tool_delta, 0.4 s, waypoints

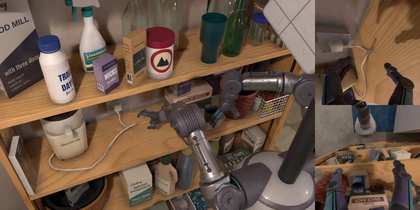R 246 743 752, 0 100 0, -92 0 -39, 83, tips 0 -50 96, 8 49 97, -8 49 97. L -50 852 856, -65 65 39, 55 76 -34, 54, tips 0 35 95, 8 -31 97, -8 -31 97. Camera 927, 0 67 75, 100 0 0

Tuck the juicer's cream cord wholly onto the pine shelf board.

R499501500 L467521449499500500496t500496501i500499500m500500500
